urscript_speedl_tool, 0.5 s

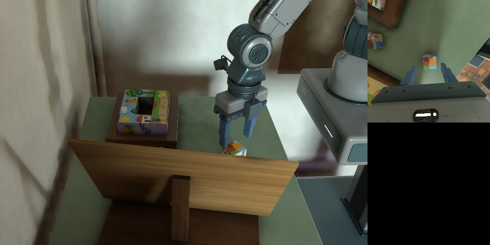R 134 537 698, -1 100 0, 82 1 57, 62. Camera 612, 2 58 81, 100 -3 0

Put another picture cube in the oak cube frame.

speedl(in_tool([-0.004, 0.002, 0.010, 0.01, 0.01, 0.03]), a=5)
rq_move(112)
